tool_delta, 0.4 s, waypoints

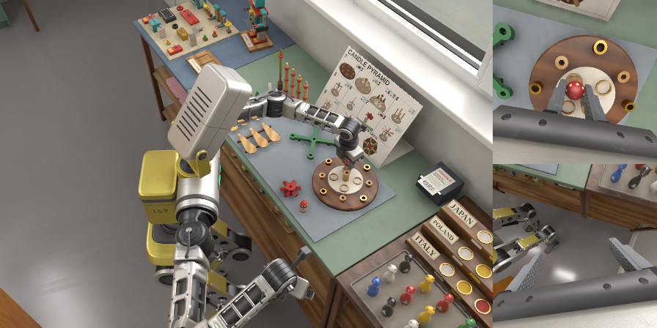R 70 1218 548, 16 94 30, 87 0 -49, 110. L 328 1422 1127, 12 99 7, 52 0 -85, 29. Base. Camera 1508, -3 78 62, 100 4 0

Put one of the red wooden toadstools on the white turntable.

L499500508500500500494 B500500500
